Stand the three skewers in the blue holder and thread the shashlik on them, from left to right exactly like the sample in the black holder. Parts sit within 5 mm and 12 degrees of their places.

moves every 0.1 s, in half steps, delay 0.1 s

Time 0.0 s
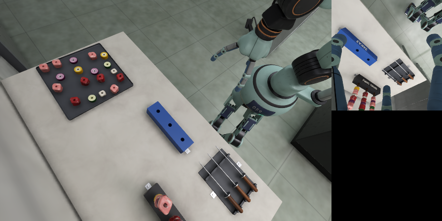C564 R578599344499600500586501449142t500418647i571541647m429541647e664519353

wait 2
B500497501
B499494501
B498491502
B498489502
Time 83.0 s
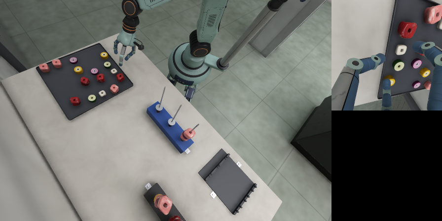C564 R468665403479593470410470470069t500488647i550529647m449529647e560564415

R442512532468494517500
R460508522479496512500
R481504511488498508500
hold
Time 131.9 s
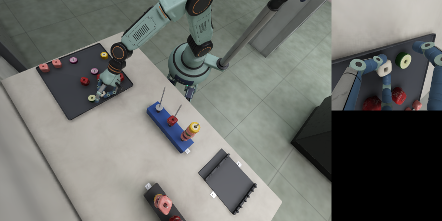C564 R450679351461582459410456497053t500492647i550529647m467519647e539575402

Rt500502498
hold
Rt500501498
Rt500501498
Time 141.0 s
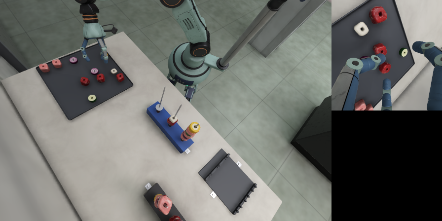C564 R444657390517583447462456419068t500489646i550529647m450529647e518583420

R498530501500500500500
R500510500
hold
hold
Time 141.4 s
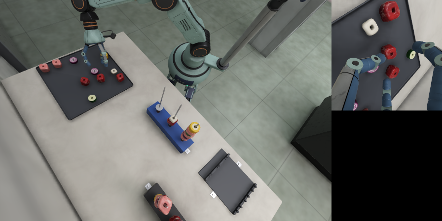C564 R443665391518582446462455419068t500489646i550529647m450529647e514586420

R502500499
hold
R504504485
R513512458
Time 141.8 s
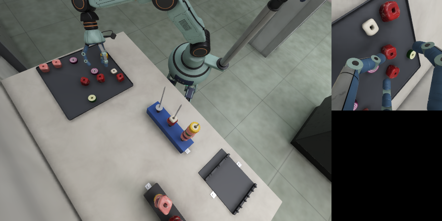C564 R443665391518582446462455419068t500489646i550529647m450529647e514586420

R520526443
R517542446
R512548463
R503544483
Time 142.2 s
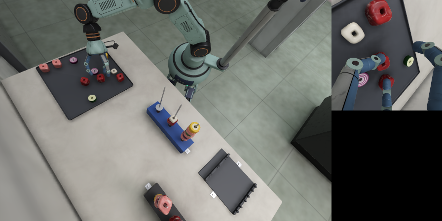C564 R446672380518582446462455419068t500489646i550529647m450529647e515586416

R501530497
R500514500
hold
hold
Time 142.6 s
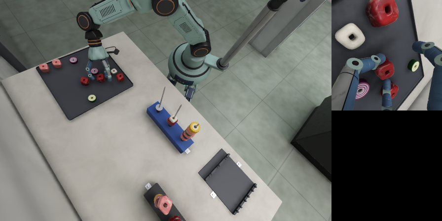C564 R447677379518582446462455419068t500489646i550529647m450529647e514588414

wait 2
Rt500503500m509495500
Rm510494500
Rt500503500m510494500
Rm509495500
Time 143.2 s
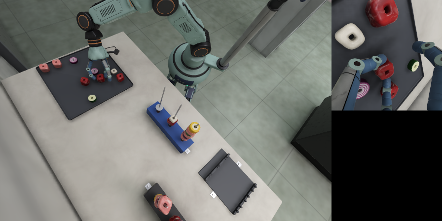C564 R447677379518582446462455419061t500491647i550529647m458524647e514588414

Rm509495500
Rm510495499
Rt500503500m510494499
Rt500504499m509494498
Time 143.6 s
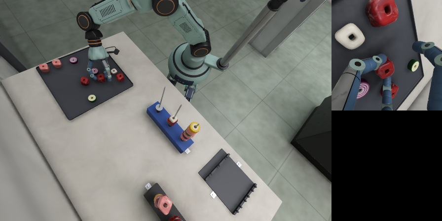C564 R447677379518582446462455419058t500491647i550529647m462523647e514588414

Rt500505498
Rt500505497
Rt500506496
hold
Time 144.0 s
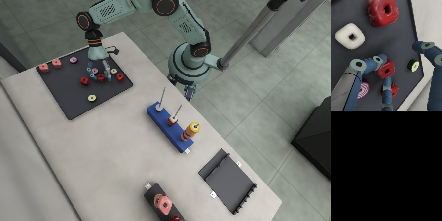C564 R447677379518582446462455419057t500492647i550529647m463523647e514588414

R500494500
R500470500
R503442498
R524414486504510499500
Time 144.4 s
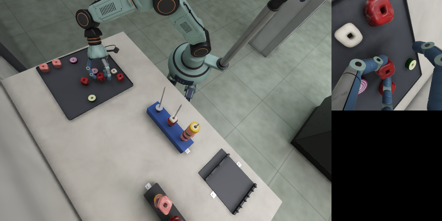C564 R447673379518582446462455419056t500493646i550529647m462523647e515587415

R547396473512522499500
R570394461518530498500
R580398454519536497500
R585398451521540496500
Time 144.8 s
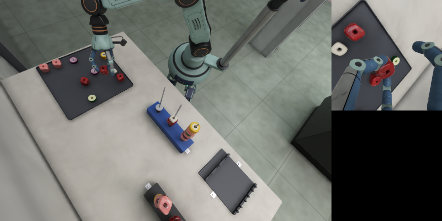C564 R458651372509587451448463423056t500493646i550529647m462523647e532575413

R585400451521540496500
R586400449522538497500
R585400451521538496500
R585400448519540497500
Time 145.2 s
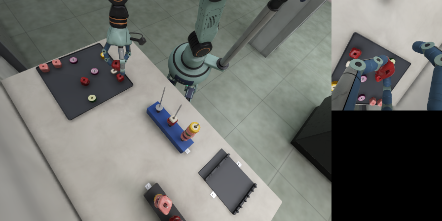C564 R476629362498593464427474437056t500493646i550529647m462523647e557566412

R584406446516542499500
R590412440511544502500
R593422433505544504500
R591442424492542510500
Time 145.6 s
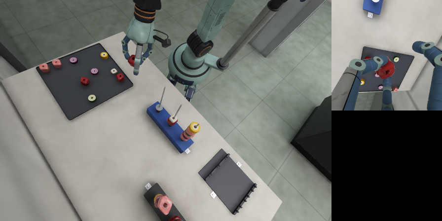C564 R495609350488596476411479461056t500493646i550529647m462523647e570563416

R590466418481542518500
R591490413473538525500
R591508410471532524500
R591516413475522519500
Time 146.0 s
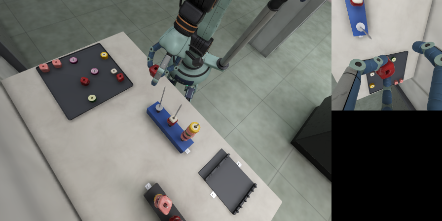C564 R514603332466589470408462492056t500493646i550529647m462523647e576561426

R588518422482512512500
R571518441490506507500
R548512461
R524506482
